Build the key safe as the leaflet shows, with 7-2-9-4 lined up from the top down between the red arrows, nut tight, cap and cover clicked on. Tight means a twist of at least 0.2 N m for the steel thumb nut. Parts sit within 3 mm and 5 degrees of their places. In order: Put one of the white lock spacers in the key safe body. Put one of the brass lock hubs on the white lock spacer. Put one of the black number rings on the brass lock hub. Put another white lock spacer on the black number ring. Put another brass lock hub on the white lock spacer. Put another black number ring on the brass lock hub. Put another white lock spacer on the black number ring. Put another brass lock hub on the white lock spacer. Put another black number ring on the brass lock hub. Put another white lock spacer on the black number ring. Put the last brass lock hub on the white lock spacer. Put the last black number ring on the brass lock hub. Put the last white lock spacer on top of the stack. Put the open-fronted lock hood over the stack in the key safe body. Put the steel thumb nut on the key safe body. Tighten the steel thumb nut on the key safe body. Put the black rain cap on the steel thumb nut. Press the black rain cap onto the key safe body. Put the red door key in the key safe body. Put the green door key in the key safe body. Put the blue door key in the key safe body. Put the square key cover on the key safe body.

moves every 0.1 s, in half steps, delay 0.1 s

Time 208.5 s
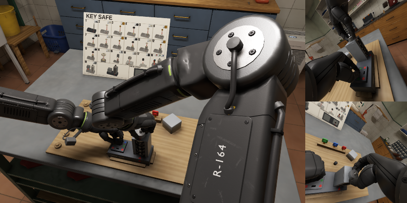C543 R490625351500600500572500570020t513524604i520556605m506556605r491535547l482535542e530538309 L469646356530595491407527474000t512460601i514452605m505463558r492466551l482466546e369578341

R500500498500498500500t501514496i498492498r500501500
R502500498500494500500t501506499i499496499m500497499
R502500498500478500500t500499500i500501500m500501500r500499500
R502498498500458500500r500499500
R502500498500426500500t500499500i500502500m500502500e552494473
R502500500500396500500t499498500i500502500m500502500
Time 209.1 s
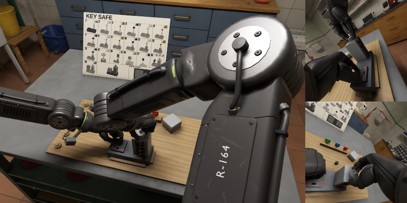C543 R490625350500600500564500577023t514522604i520557605m506557605r491535547l482535542e532538308 L469646356530595491407527474000t512460601i514452605m505463558r492466551l482466546e369578341

R502500498500376500500t499497500i500503500m500503500e608524453
R502498498502368502500t499497500m500503500e623548448
R502498498502368502500t500497500i500501500m500503500r500500501l500499502e621566448
R504500498500370502500t500498500i500501500r500499505l500498505e604574454
R504500500500378502500l500499504e573556465
